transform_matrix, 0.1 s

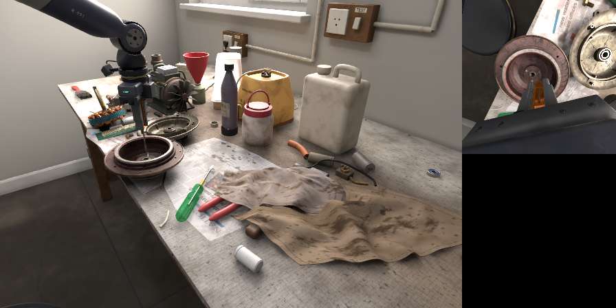R 586 51 132, -1 0 -100, 66 75 0, 19. Base. Camera 356 -702 461, 50 71 -49, 82 -57 0
matrix: -0.754 0.656 -0.006 0.586 0.656 0.754 0.002 0.051 0.006 -0.002 -1.000 0.132; gripper: 0.019
base: 0.000 0.000 0.000

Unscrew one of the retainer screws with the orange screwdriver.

matrix: -0.333 0.943 -0.005 0.587 0.943 0.333 0.004 0.050 0.005 -0.004 -1.000 0.132; gripper: 0.000
